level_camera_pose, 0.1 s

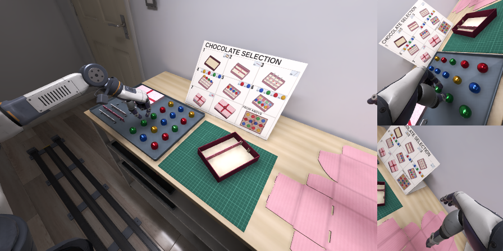R 420 211 245, 0 100 0, 27 0 96, 96, tips 15 -12 123, 21 106 124, 4 106 125, -13 107 122, -28 104 102. L -187 419 490, 4 100 6, -94 6 -33, 4, tips 15 -33 124, 16 -61 125, 6 -44 74, -10 -40 66, -21 -39 60. Base. Head 15 44. Camera 483, 0 70 72, 100 0 0
R605553311500600500527500596096t500500500i500500500m500500500r500500500l500500500 L453605373504600506406506467004t500500500i500500500m500500500r500500500l500500500 B500500500 E500500

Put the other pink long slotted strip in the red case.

L443605378504600507413507451004i500501500
